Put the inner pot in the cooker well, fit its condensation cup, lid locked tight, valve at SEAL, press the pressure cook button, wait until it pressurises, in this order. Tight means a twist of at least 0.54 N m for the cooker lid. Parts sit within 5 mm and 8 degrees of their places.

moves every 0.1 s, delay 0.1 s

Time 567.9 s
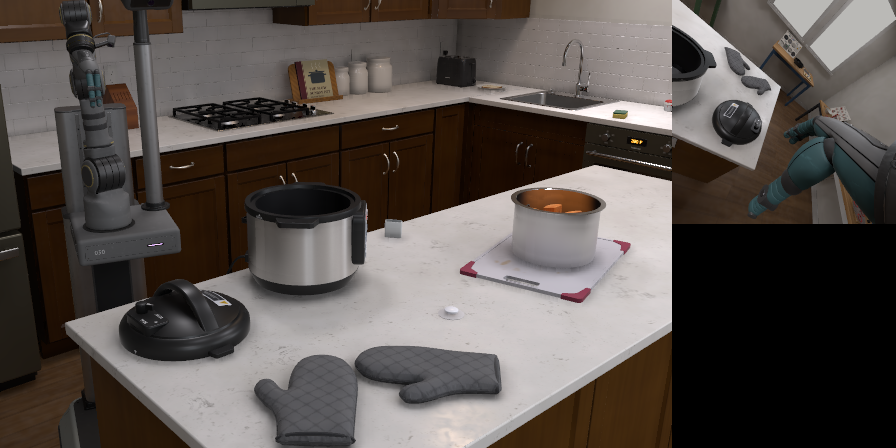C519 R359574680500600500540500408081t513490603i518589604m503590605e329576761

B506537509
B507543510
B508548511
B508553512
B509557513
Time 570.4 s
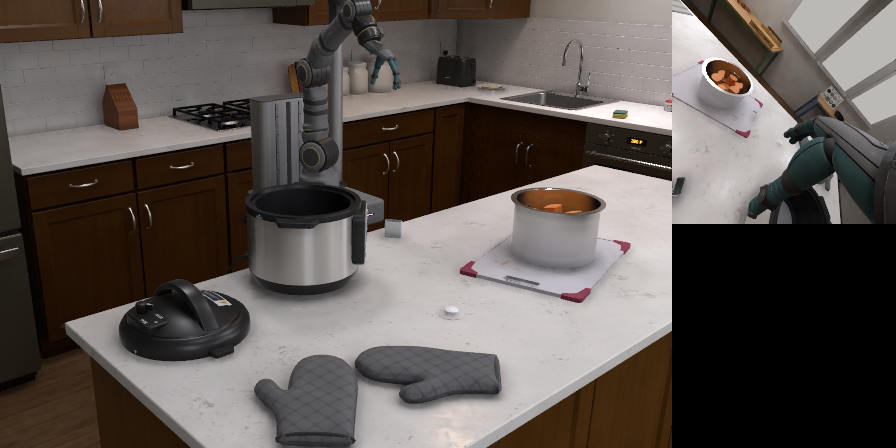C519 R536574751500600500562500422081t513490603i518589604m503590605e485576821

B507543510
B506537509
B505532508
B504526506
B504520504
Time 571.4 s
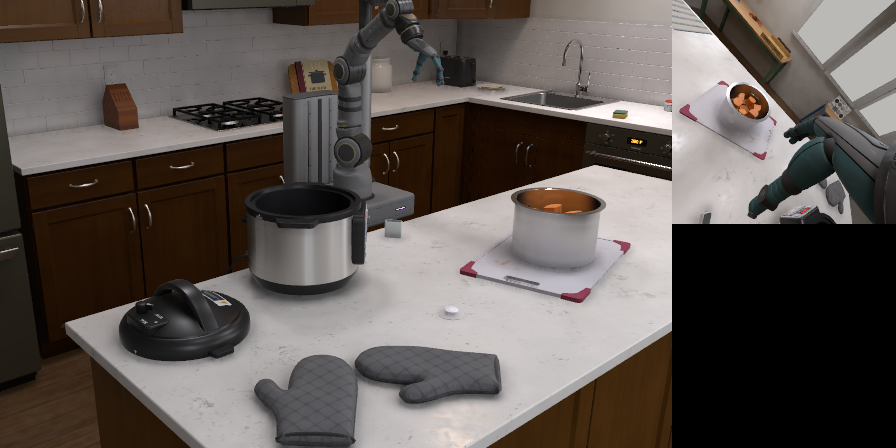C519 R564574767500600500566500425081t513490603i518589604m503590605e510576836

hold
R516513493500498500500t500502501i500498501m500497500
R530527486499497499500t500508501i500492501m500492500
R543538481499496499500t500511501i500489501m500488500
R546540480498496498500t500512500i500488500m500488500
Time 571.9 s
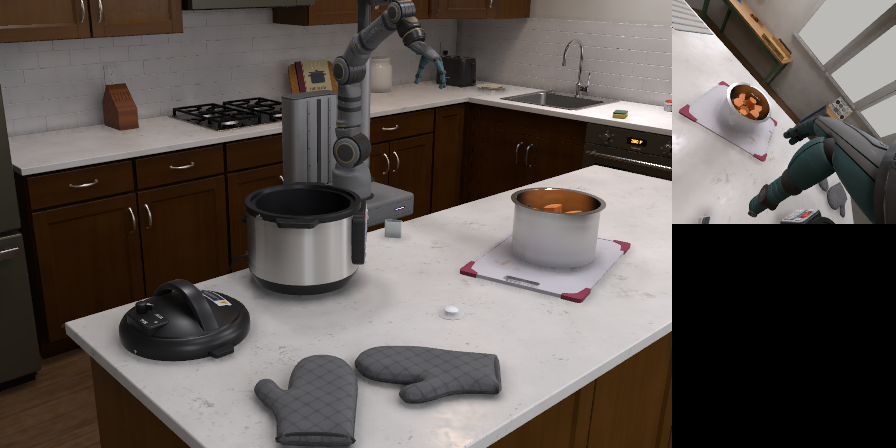C519 R568578765500600499567499426081t513492604i518586605m503587605e511576835

R545540480498495498500t500512500i500489500m500488500
R545540480498495498500t500512500i500489500m500488500
R545540480499495498500t500513500i500488500m500488500
R545540479499495498500t500508500i500492500
R545540479498496498500t500511499i500495499m500497499
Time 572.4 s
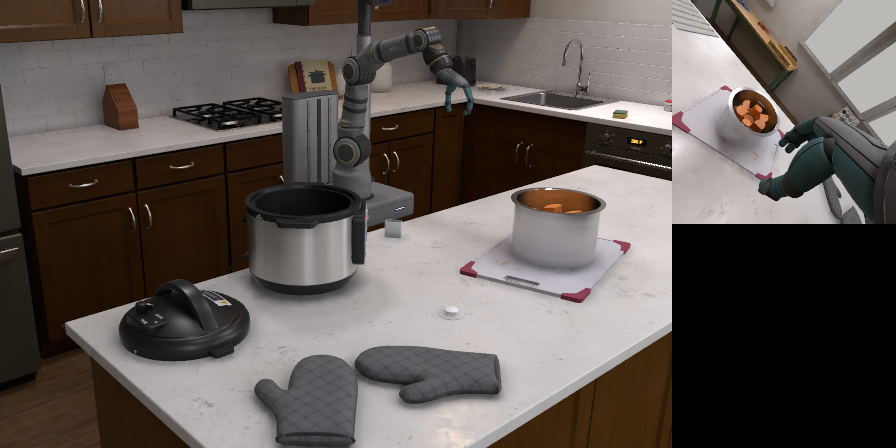C519 R588595757502600497572497431045t513510605i518568606m503568605e520576831

R545540480498496498500t500499500i500498500m500498500
R545540481498495498500t500503500i500497500m500496500
R545540480498495497500t501512497i500490498m500494499
R544540479498495497500t500501500i500498500m500499500
R544540480499496498500t501509498i500494499m500497499
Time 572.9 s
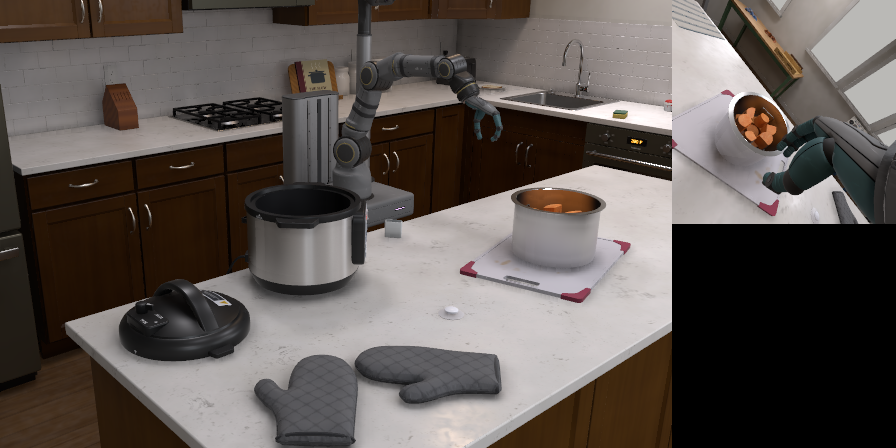C519 R608612749505600495576493436029t513518604i518560605m504561605e533580824

R545540480499495498500t499495501i500504501m500501501
R543538481499496498500
R530527486499497498500
hold
R503502498499499499500
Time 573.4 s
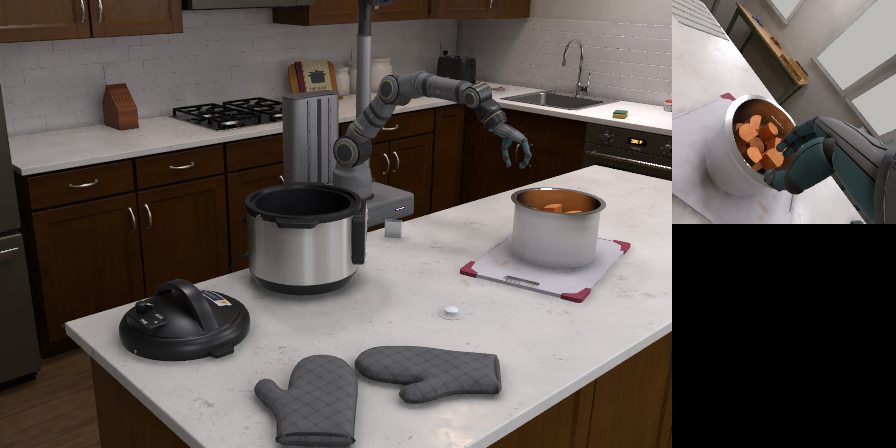C519 R626629741508600495580491441029t513519604i518560605m503561605e547590814

R499499500
hold
R499503499
R499520496
R498539494
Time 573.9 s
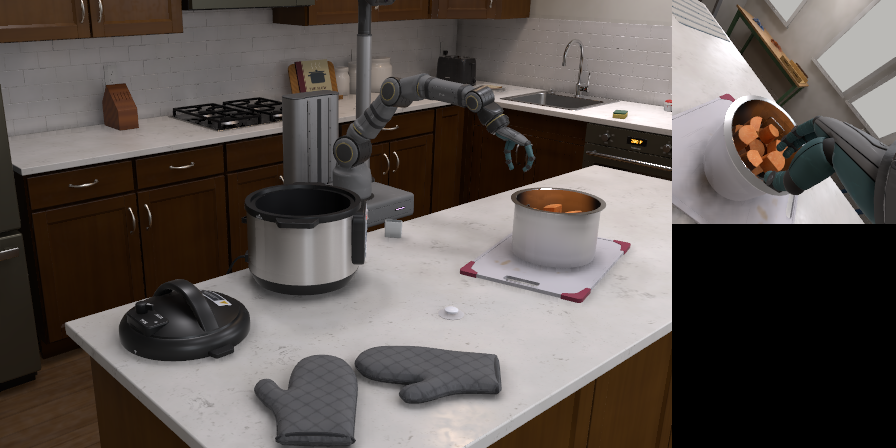C519 R627630740508599494581490442030t512518604i518561605m503561605e547591814

R498547493
R499542495
R500532497
R500527499
R500524499
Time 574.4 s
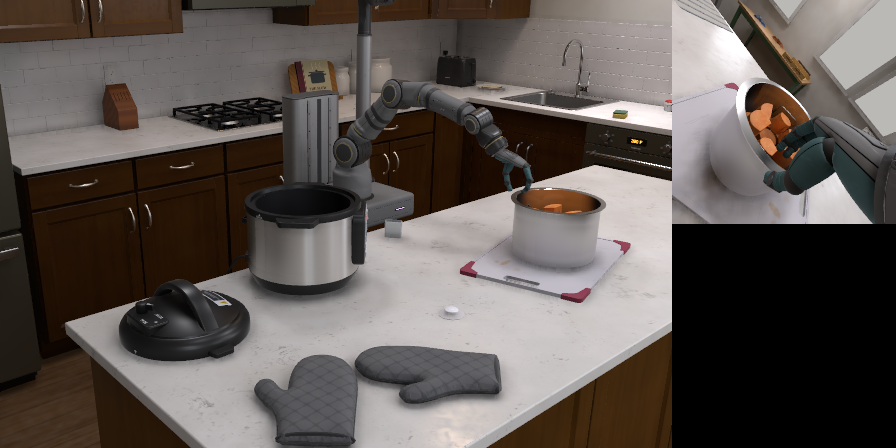C519 R627646738509599494580490442030t512518604i518561605m503561605e548592812

R500522499
R500515499
hold
hold
hold
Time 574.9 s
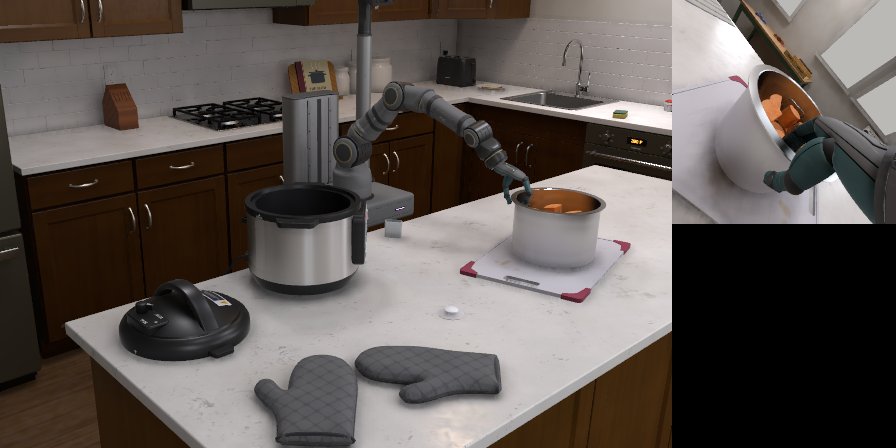C519 R627654738508599494580490442030t512518604i518561605m503561605e549593811

hold
hold
R499499499
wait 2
Rt500504500i500496500m500495500
hold
Rt500504500i500495500m500494500
Rt500504500i500495500m500494500
Ri500495500m500494500
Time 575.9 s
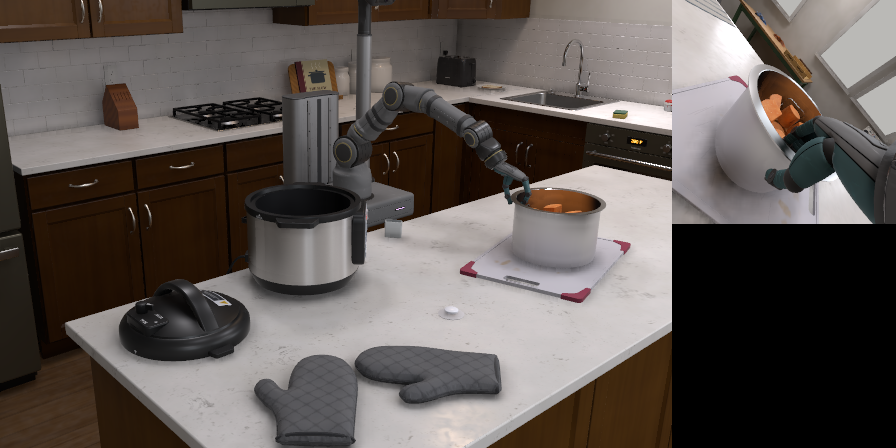C519 R627654738509599494580490442022t513522604i518557605m504556605e549593811

Rt500503500i500495500m500494500
Rt500503500i500495500m500499499
Rt500503500i500495500m500500499
Rt500504500i500495500
Rt500504500
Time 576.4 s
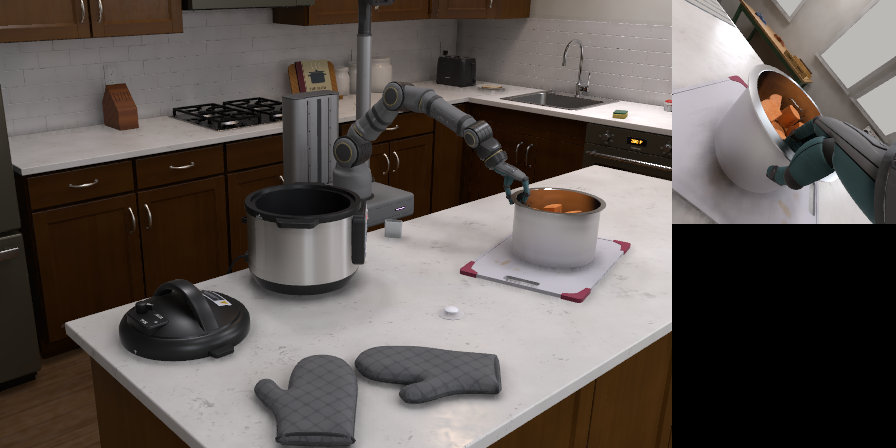C519 R627654738509599494580490442013t513526604i518550605m503552605e549593811

Rt500504500i500500499
Rt500504500i500500499
Rt500504500
Rt500504500
Rt500504500i499500500
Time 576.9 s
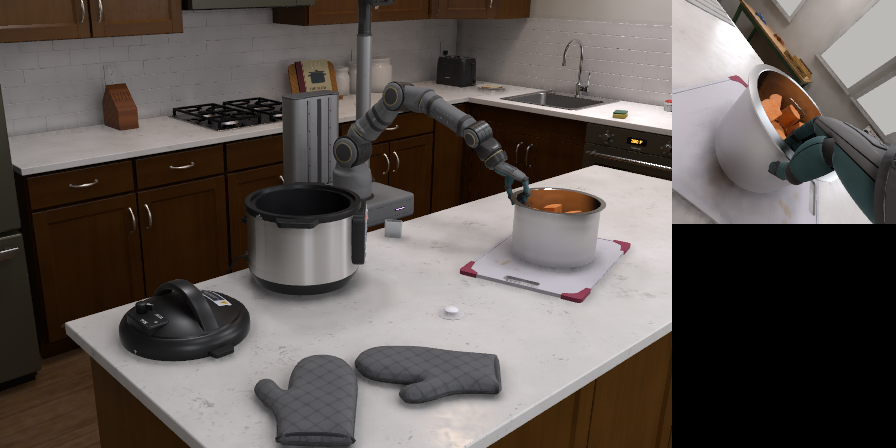C519 R627654738508599494580490442007t513531604i518550605m503552605e549593811

Rt500504500i499500500
Rt500502500i500499500
Rt501508497i500493498m500496499
Rt503520489i500484493m500492496
Rt505531479i499477488m501487494
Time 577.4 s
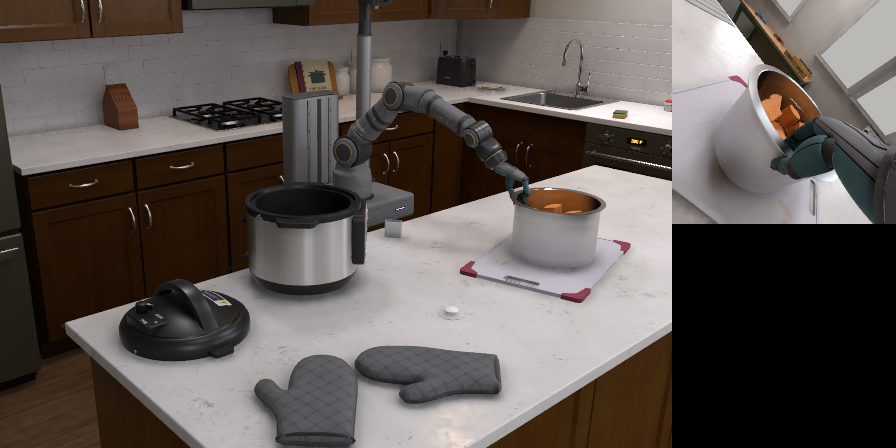C519 R627654738509599494580490442001t513537604i518549605m503552605e549593811

Rt505531478i498476486m501487493
Rt505530479i498477487
Rt505529480
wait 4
R499497500
hold
hold
R499492500
R499488500
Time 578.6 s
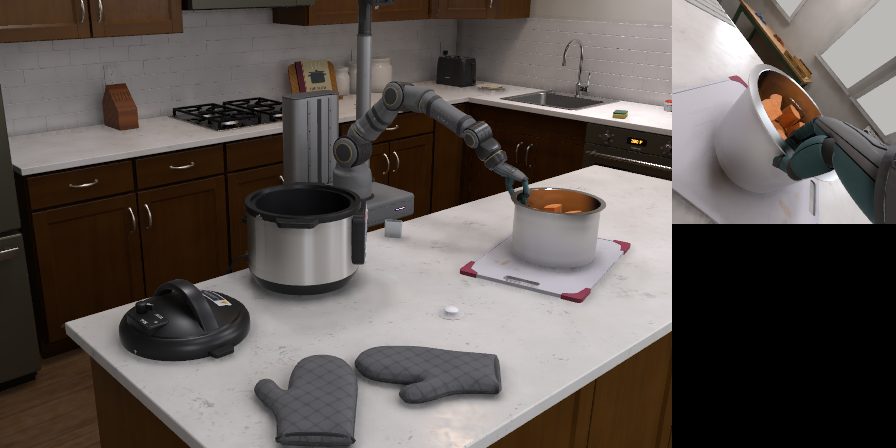C519 R627655738509599494580489442000t513539602i517547605m505550604e549593811

R497485501
R493484504
R487486508
R483485511
R481487513
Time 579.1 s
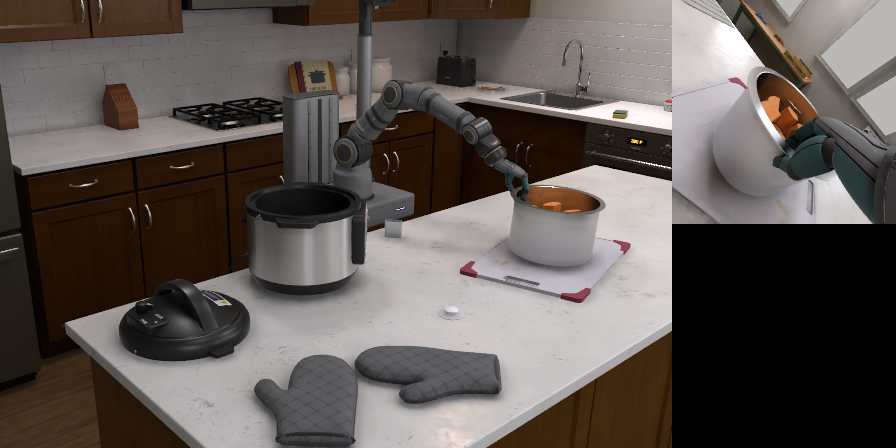C519 R626652739508599494581490442000t513539602i517548605m505551604e548592812

R482489513
R486493509
R492494505
hold
hold
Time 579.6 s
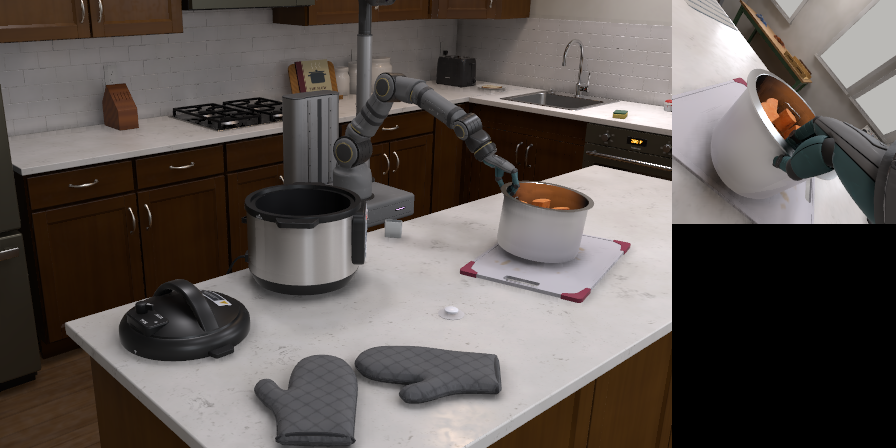C519 R620650743508599494581490442000t513539602i517548605m505551604e543587816

R486495509t507529481i499476487m499487494
R475495517
R465494524
R463493526
R464495526
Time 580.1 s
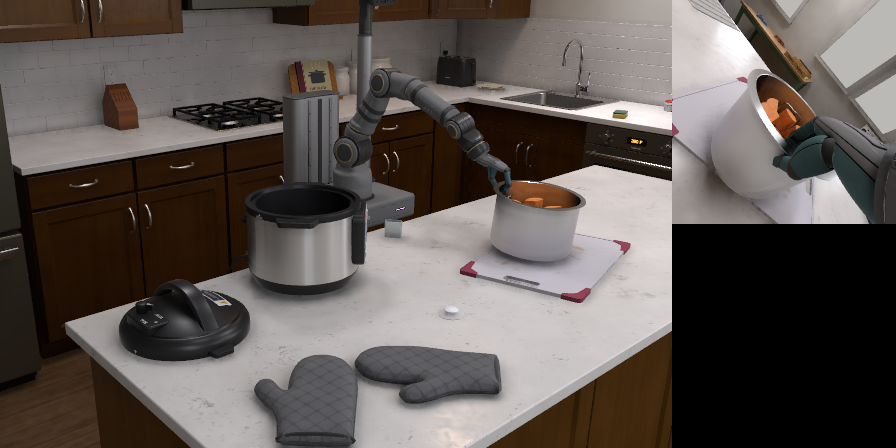C519 R614650747508599494580490442000t513539602i517548605m503551605e537583819

R464496526
R464496526
R464495526
R464495525
R465496525
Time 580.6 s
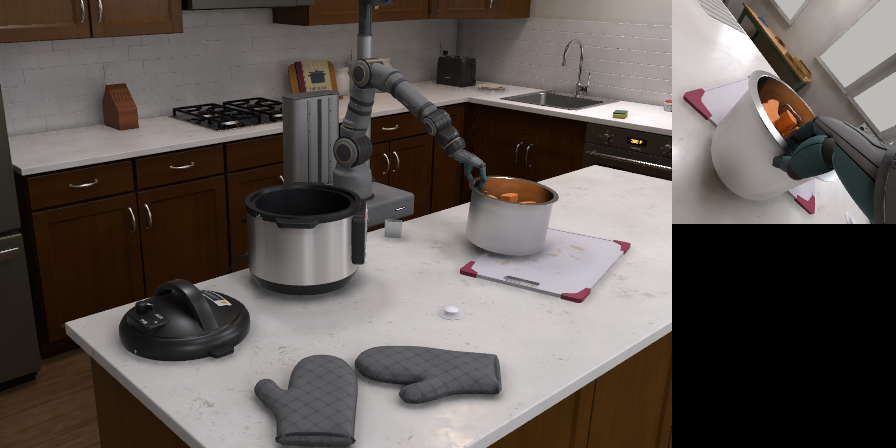C519 R599650758509599494580489442000t513539602i517548605m503550605e524577829

R465496525
R466496525
R469497522501500501500
R472499519501500502500t506528481i499475485
R475500517502500503500
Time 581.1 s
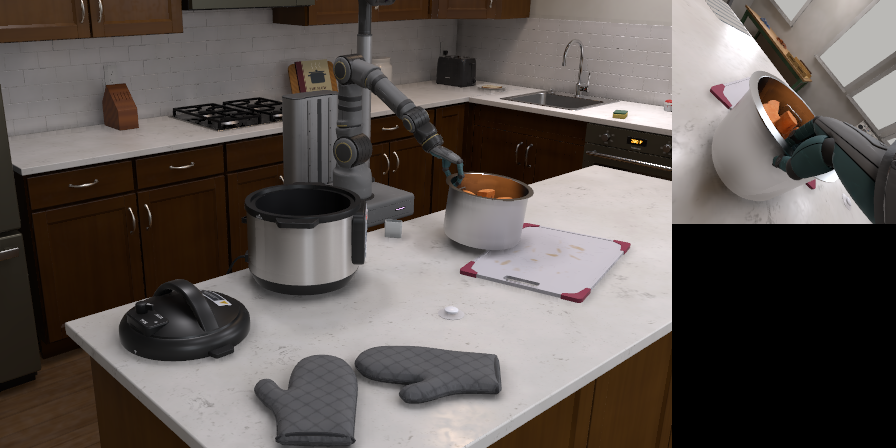C519 R585650769509599494580489442000t513539602i517548605m503550605e510576838

R476501516503500504500e481503513
R477501516503500504500
R478501515
R482504512502501502500
R488506508
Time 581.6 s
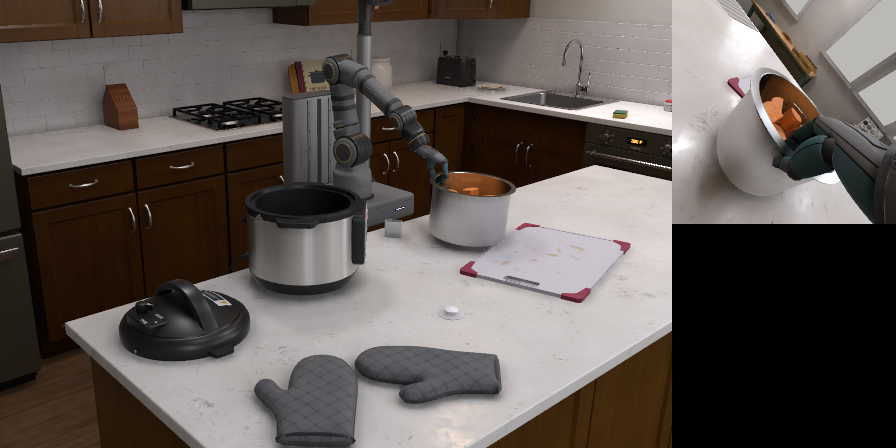C519 R575651776504600497581495441000t513539603i517547605m503550605e501577845

R493508505501500502500
R495508503
R497505502
R498502500
hold
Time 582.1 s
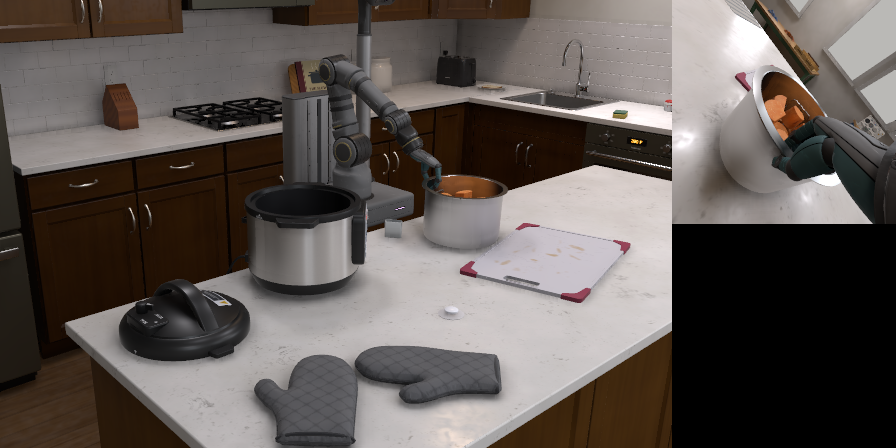C519 R571656779503600497581496441000t513538602i517547605m503549604e499578846

hold
hold
R500502499t502516492i500487494m501494497
Rt500499500i500499500m500499500
R500501499i500501500m500501500
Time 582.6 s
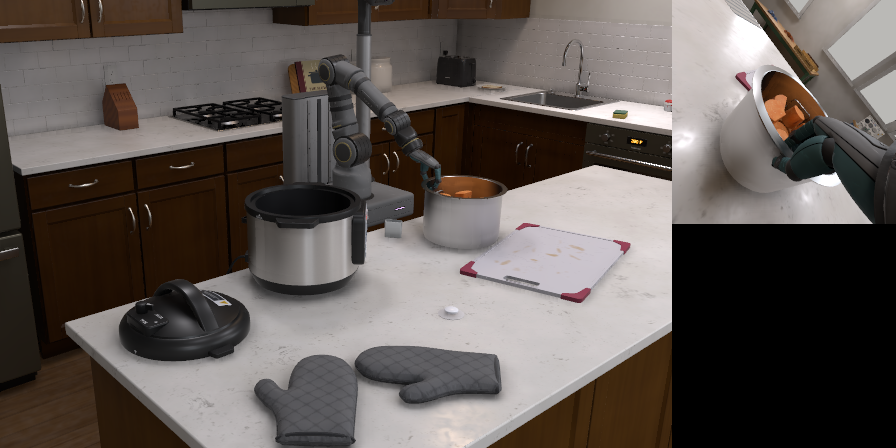C519 R571656779503600497581495441000t513538603i517547604m503549604e499578846

Rt500500499i499502500m499502500
Rt500500499i499503500m500503500
R500500498501500500500t500500499i499503500m500503500
Rt500489501i500509501m500509501
R501500499t499482501i501510500m500510500
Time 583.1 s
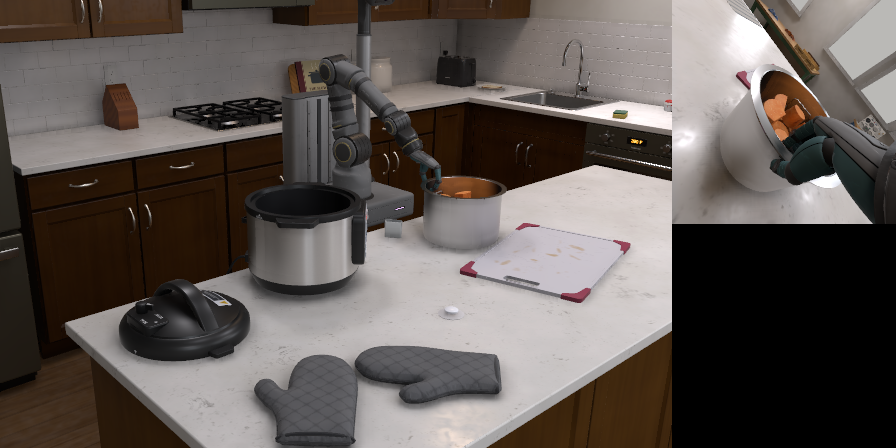C519 R571656779503600497581496441005t513534603i517550605m503552604e500578846

Rt499483501m500507500
Rt500491501
Rt500498500i500502500
hold
Rt500501500
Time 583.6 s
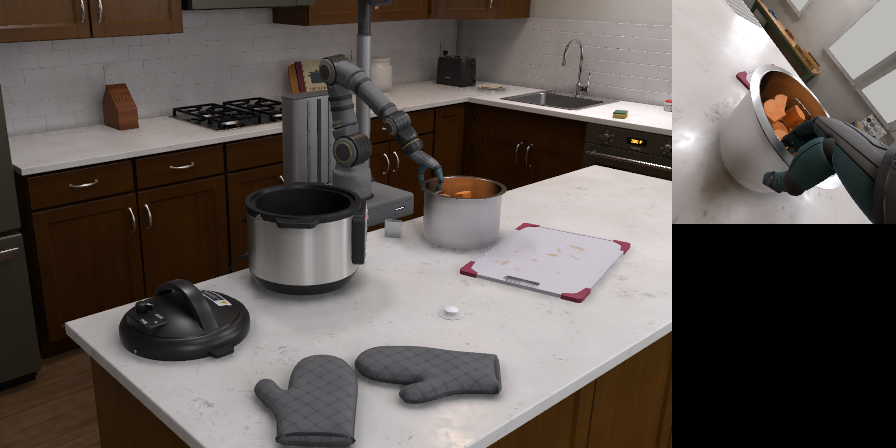C519 R571656779503600498581496441031t513517604i518560605m503561605e500578846

hold
hold
hold
hold
hold
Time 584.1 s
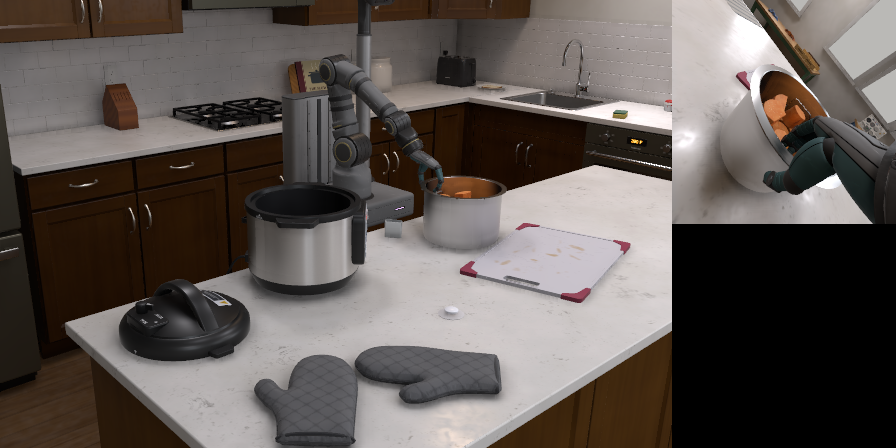C519 R571656779503600498581496441030t513518604i518560605m503561605e500578846

hold
hold
R500501498
R501501498
hold
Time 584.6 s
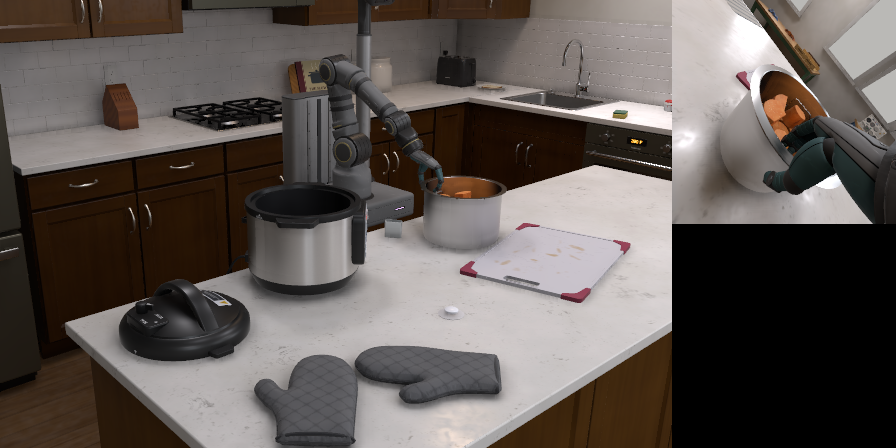C519 R571656779503600498581496441030t513518604i518560605m503561605e500578845

hold
hold
R500477499
R500456498500501500500
R501448494501505500500
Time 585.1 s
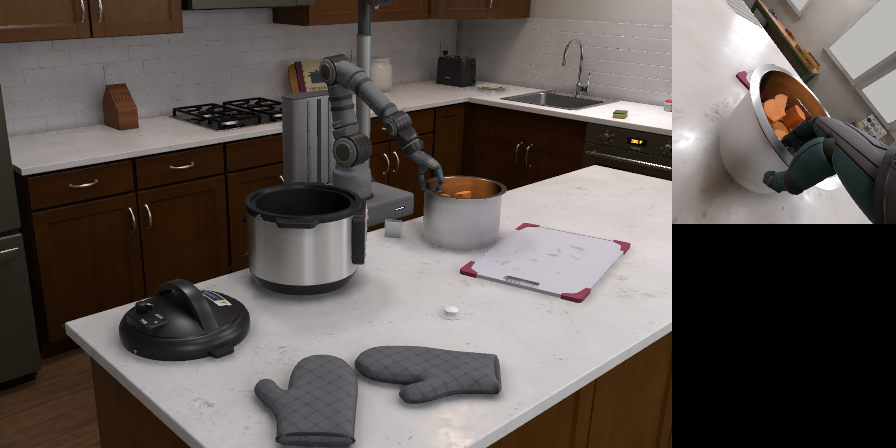C519 R572655778503600498581497441030t513518604i518560605m503561605e500578846

R502458489502511501500
R504474482504516501500
R505485477505520501500
R505491475505522501500
R505493474505524501500
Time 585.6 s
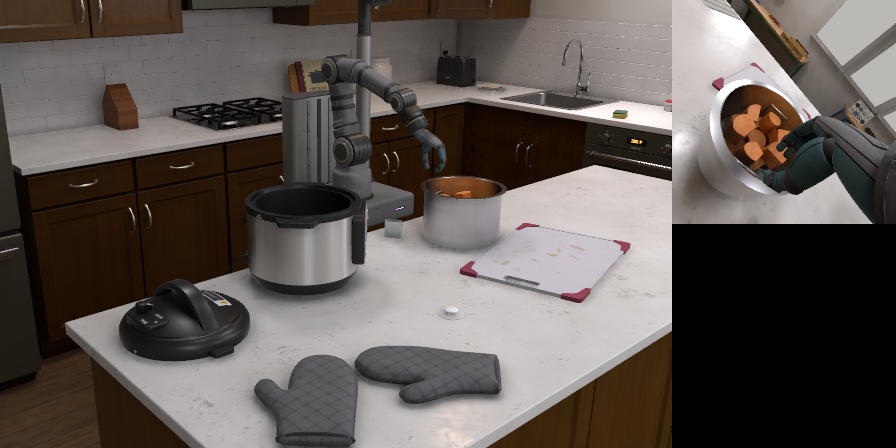C519 R573639774502600501570500429030t513518604i518560605m503561605e502578849

R505493474505524501500
R505493474505524501500
R505493474505523502500
R505493474504523502500
R505494474504523502500
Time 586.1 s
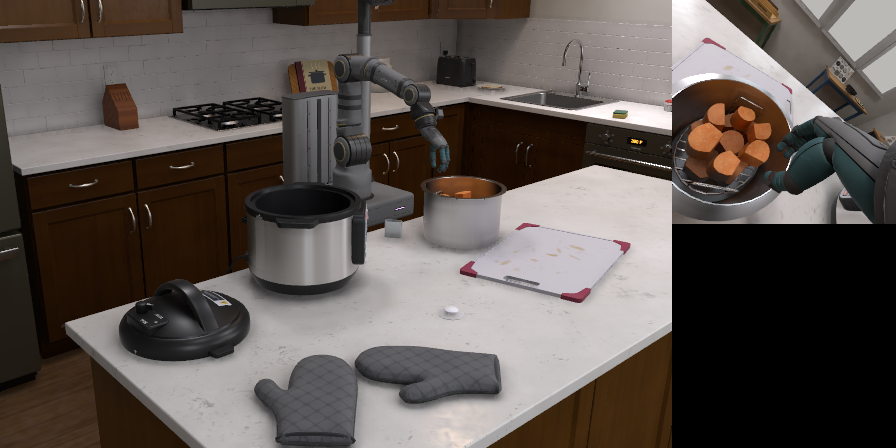C519 R575636763502600509541507409030t513518604i518560605m503561605e512576842

R505496473504523501500
R505499472505524501500
R506501470505524501500
R506503470505524501500
R506504469505523501500
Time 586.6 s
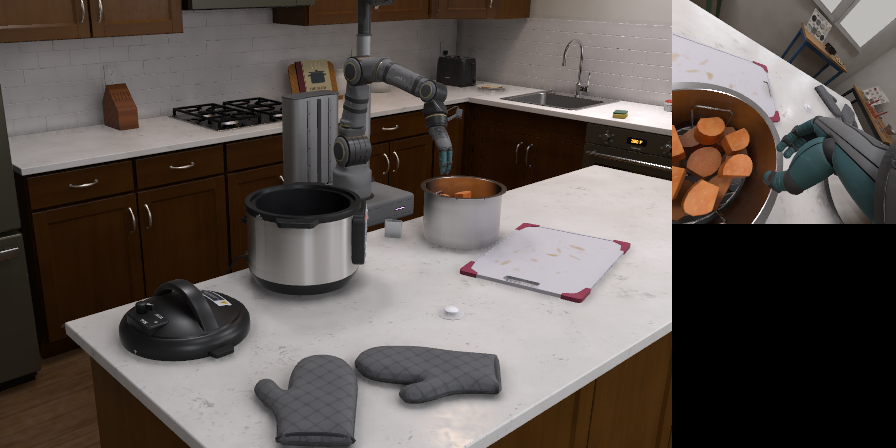C519 R577634752503599515507515401030t513518604i518560605m503561605e520577830

R506504470505523501500
R506504469504523501500
R506504470504523501500
R505504471504522501500
R503503480503515501500
